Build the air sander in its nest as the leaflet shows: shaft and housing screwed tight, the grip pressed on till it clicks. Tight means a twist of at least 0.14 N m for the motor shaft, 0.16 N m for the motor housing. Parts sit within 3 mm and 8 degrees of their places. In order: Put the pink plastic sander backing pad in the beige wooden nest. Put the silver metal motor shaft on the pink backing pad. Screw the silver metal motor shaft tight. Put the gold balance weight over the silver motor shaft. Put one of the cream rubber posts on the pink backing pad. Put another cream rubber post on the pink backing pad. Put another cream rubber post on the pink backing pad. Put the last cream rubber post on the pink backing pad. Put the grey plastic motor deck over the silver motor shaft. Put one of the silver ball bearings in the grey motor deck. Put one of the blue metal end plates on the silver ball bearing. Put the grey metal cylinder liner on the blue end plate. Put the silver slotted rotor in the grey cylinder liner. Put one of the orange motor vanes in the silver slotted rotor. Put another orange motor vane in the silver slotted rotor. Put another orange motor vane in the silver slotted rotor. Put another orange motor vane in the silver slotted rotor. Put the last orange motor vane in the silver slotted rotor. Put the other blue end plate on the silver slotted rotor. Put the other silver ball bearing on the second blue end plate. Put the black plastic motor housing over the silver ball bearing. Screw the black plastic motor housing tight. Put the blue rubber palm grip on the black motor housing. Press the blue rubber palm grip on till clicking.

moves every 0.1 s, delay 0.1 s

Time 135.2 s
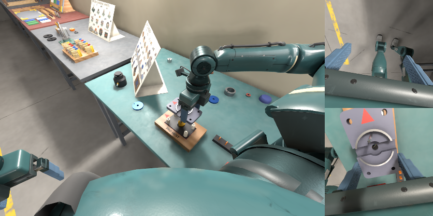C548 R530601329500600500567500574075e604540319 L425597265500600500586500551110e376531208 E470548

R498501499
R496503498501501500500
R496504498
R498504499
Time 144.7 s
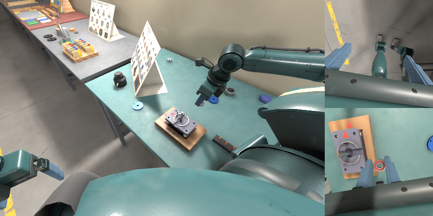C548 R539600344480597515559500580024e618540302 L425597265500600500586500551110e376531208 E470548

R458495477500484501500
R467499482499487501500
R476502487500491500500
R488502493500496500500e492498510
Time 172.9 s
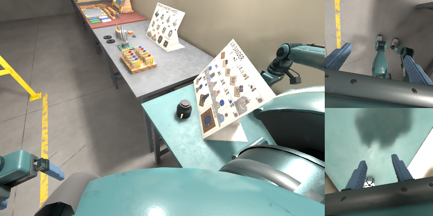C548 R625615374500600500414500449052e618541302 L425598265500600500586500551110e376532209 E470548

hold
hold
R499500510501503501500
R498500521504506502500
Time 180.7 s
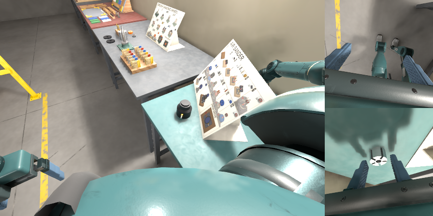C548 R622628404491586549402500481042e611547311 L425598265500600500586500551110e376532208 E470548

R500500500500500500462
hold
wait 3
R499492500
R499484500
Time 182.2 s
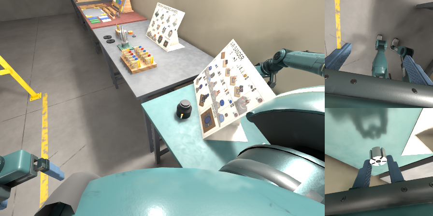C548 R622615404491586549402500481033e615543307 L425598265500600500586500551110e376532208 E470548

hold
R500499500
B499501493
B496503481
B494506466
B491508454
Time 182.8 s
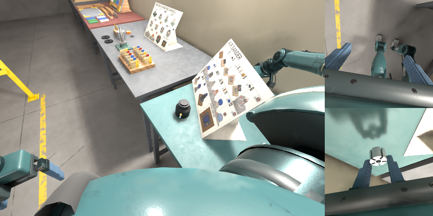C548 R622615404491587549402500481033e615543307 L425598264500600500586500551110e376532208 E470548

B489510442
B487512434
B487514426
B486514422
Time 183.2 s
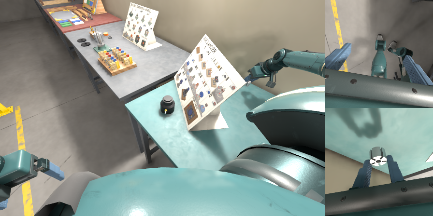C548 R622615404491586549402500481033e615543307 L425598265500600500586500551110e376532208 E470548

B486514422
B486514423
R500500500 B487514427
B488512433
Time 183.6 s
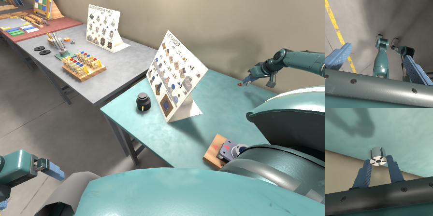C548 R622615404491586549402500481033e614543307 L425598265500600500586500551110e376532208 E470548

B489510442
B491508454
B494506466
B497503480
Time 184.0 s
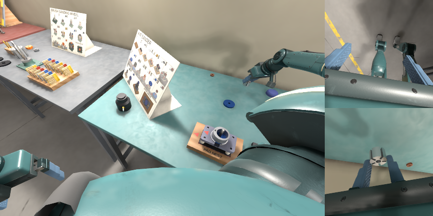C548 R622615404490586549402500481033e614543307 L425598265500600500586500551110e376532209 E470548

B499500491
B501497490
B503494478
B504491463
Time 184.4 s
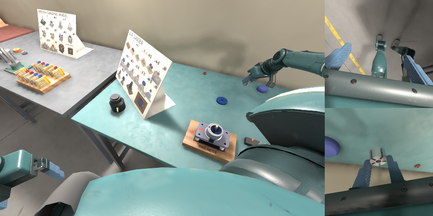C548 R622615404491586549402500481033e615543307 L425598265500600500586500551110e376532209 E470548

B505487450
B506484439
B506482431
B507481426
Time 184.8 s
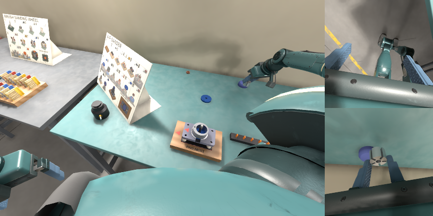C548 R622615404491586549402500481033e615543307 L425598265500600500586500551110e376532209 E470548

B507480423
B507479421
B507479423
B507481428
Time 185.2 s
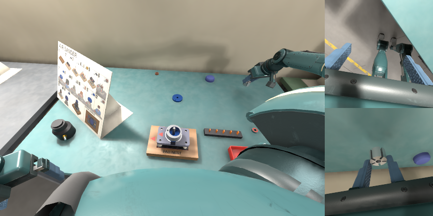C548 R622615404491586549402500481033e615543307 L425598265500600500586500551110e376532208 E470548

B506483435
B505486445
B504489456
B503492469
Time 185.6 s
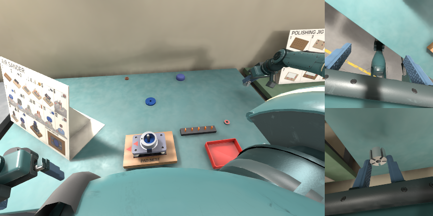C548 R622615404491586549402500481033e615543307 L425598265500600500586500551110e376532208 E470548

B502496483
hold
hold
hold
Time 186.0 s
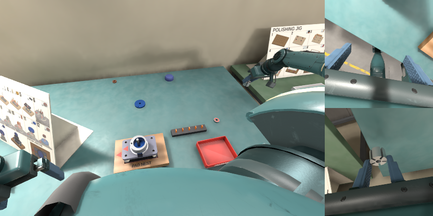C548 R622616404490586549402500481033e614543307 L425598264500600500586500551110e376532208 E470548

hold
hold
R491498493500496500500
R480496485500491500500
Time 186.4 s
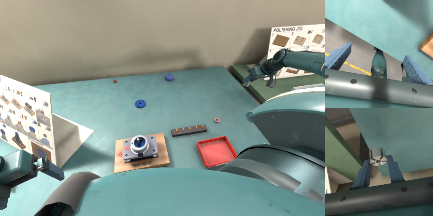C548 R622615404491586549402500481033e615543307 L425598265500600500586500551110e376532208 E470548

R469493477500486500500
R461492472500482501500
R456492469500480501500
R455492467499479500500
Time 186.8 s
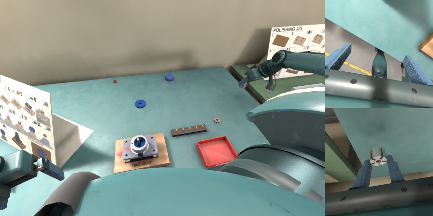C548 R610613396482586547407501464033e620540299 L425598265500600500586500551110e376532208 E470548

R454492467499479500500
R453492466500478501500
R453492466500478501500e506499486
R454492467499479501500
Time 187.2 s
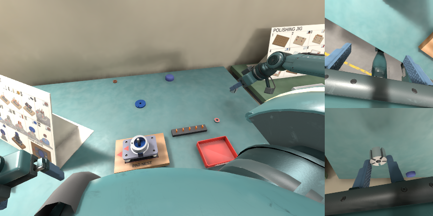C548 R591610382469586540422501438033e624536291 L425598265500600500586500551110e376532208 E470548

R454492468499479501500
R454493466499479500500
R454493467500479500500
R454493467499479500500
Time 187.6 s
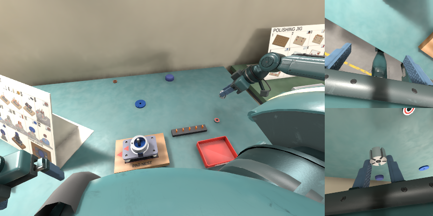C548 R572607368459587529443501418033e625536287 L425598265500600500586500551110e376532208 E470548

R454492467499479501500
R454493467499478501500
R454492467500479501500e496506511
R454493467500479500500
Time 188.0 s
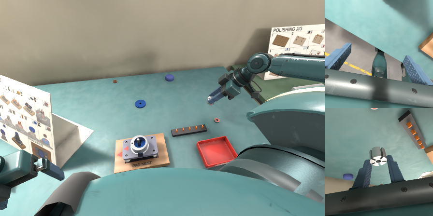C548 R553604354452587515471500404033e624536288 L425598265500600500586500551110e376532209 E470548

R455493468500479500500
R454493468499479500500
R455493468499479501500
R454493468500479501500
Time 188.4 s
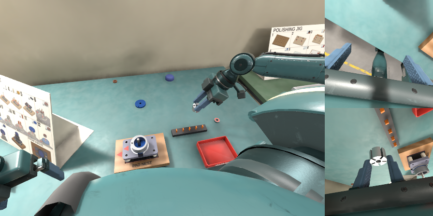C548 R534601340450587500501500400033e621538296 L425598265500600500586500551110e376532208 E470548

R454493468500479501500
R454493467500480500500
R455493468500480500500
R454493468500479500500e462507541
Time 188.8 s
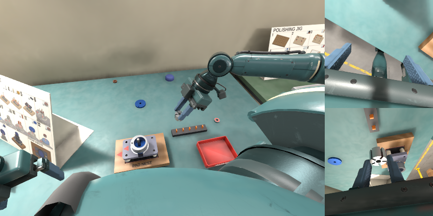C548 R515598326452587485531500405033e612542310 L425598265500600500586500551110e376532208 E470548

R454493468500479501500e455505540
R454494468500480501500e452505537
R456495469499480500500e449506534
R459496471499481500500
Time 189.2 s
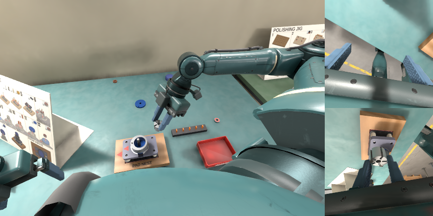C548 R496596312459587472557500418033e594545326 L425598265500600500586500551110e376532209 E470548

R468499478500485500500
R477500484500490501500
R489501492
hold
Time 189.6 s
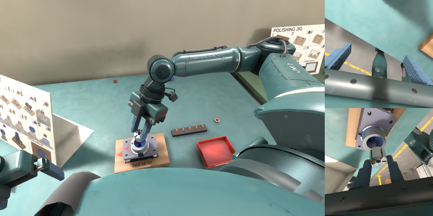C548 R483595302467587463574500433033e576547335 L425598265500600500586500551110e376532209 E470548

R500500500500500500500
hold
R500500500
R500502502
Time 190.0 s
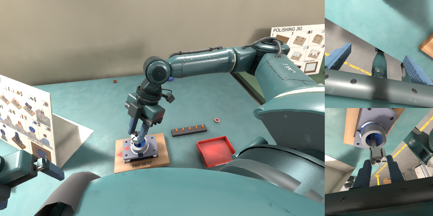C548 R482596301467587463575500434033e574548335 L425598265500600500586500551110e376532208 E470548

R499505504
R499506503
R499505501
R500505501
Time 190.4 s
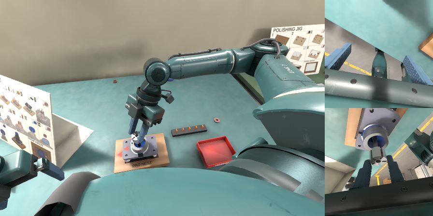C548 R481597302467587463575500434033e574548335 L425598265500600500586500551110e376532208 E470548

R500505501
R500503500
hold
hold
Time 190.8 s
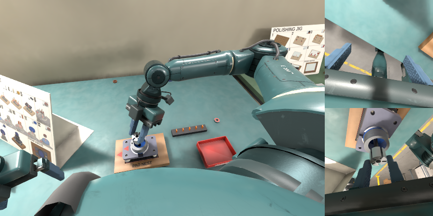C548 R481599302467587463575500434033e574549335 L425598265500600500586500551110e376532208 E470548

R500509499
R500518499
R500520499
R500514499
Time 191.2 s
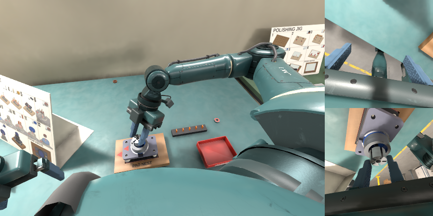C548 R481604302467587463575500434033e574551335 L425598265500600500586500551110e376532208 E470548

R500507499
hold
hold
R500501499499500500510
R500501499499500500509
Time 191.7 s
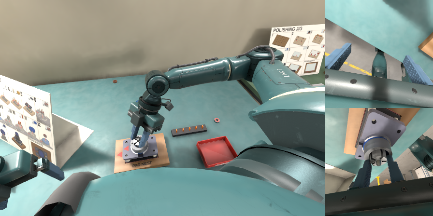C548 R481607302467587463575500434033e574552335 L425598265500600500586500551110e376532208 E470548

hold
hold
R500498500
R500489500
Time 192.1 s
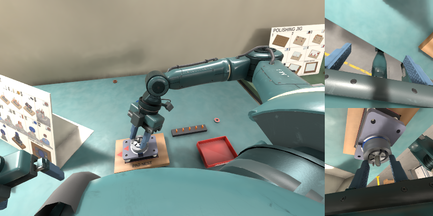C548 R481607302467587462575500434042e574553335 L425598265500600500586500551110e376532208 E470548

R501481501501500500476
R508481505503497498500
R517486509505493496500
R530494515508488494500e512487497
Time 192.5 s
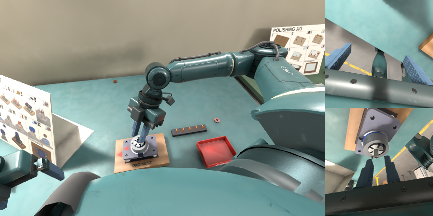C548 R484600303470588464577500436020e575550335 L425598265500600500586500551110e376532209 E470548

R540501519510484492500e518487495
R547506522512481492500e521488492
R549509523513480493500
R550511523513480494500
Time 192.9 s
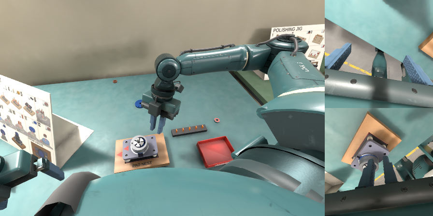C548 R500601311486595473589501455018e582545333 L425598265500600500586500551110e376532208 E470548

R549512523512480495500
R549514523511480496500
R549515523510480497500
R549516523509480498500
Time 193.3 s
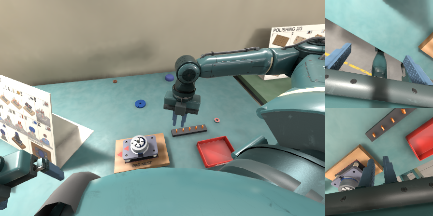C548 R521606321497599488598501483018e595544326 L425598265500600500586500551110e376532208 E470548

R547517521508481498500
R545518521506482499500
R541518519504483500500
R531517514503487500500
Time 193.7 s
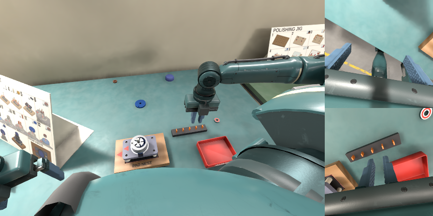C548 R540614331500600498600500509018e609543313 L425598265500600500586500551110e376532208 E470548

R520515508502491500500
R510509505
R503503502
hold
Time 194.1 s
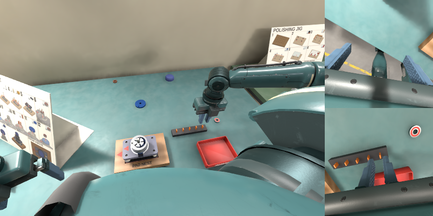C548 R547619334499600500598500520018e614542307 L425598265500600500586500551110e376532208 E470548

hold
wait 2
R499500500
hold
hold
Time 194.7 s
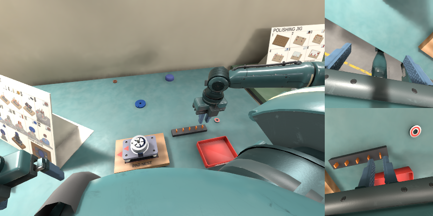C548 R547619334500600500598500520018e614542307 L425598265500600500586500551110e376532208 E470548

hold
R502509500
R503517500
R502519499
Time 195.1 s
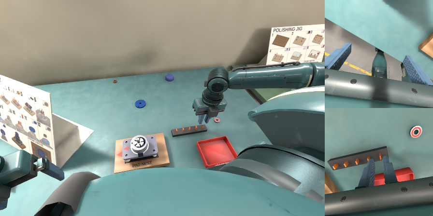C548 R547621334500600500598500520018e614542308 L425598265500600500586500551110e376532209 E470548

R501515500
R500509499
hold
R500500500
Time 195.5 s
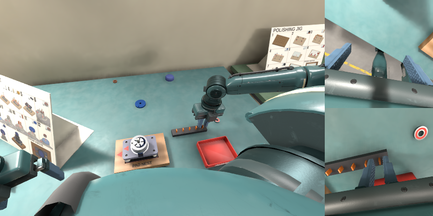C548 R547626334500600500598500520018e613544309 L425598265500600500586500551110e376532208 E470548

R500500500500499500482
hold
R500500500
hold
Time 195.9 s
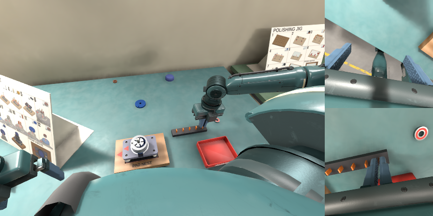C548 R547626334500600500598500521003e613544309 L425598265500600500586500551110e376532208 E470548

hold
hold
R500492500
R499484500
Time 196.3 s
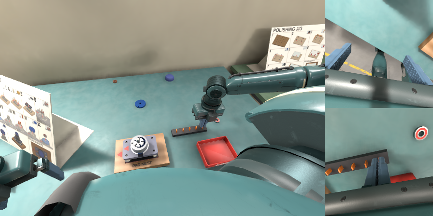C548 R547626334500600500598500521002e613544309 L425598265500600500586500551110e376532208 E470548

R491478497500497500500
R482476493500493500500
R469475489500488500500
R458475485499484500500e476501529
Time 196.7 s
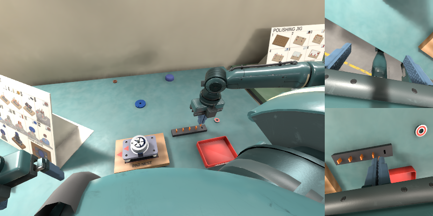C548 R543617332500600501596500527002e613543309 L425598265500600500586500551110e376532208 E470548

R452476482499482500500e466500535
R451477481500481500500e460499536
R450479480500481500500e454499536
R449481480500481500500
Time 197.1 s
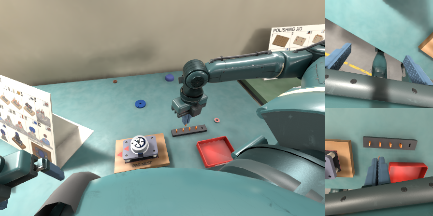C548 R523607324500600500586500551002e600543322 L425598265500600500586500551110e376532209 E470548

R448482480500480500500
R448483480500480501500
R447485479499480501500
R447487480499480501500
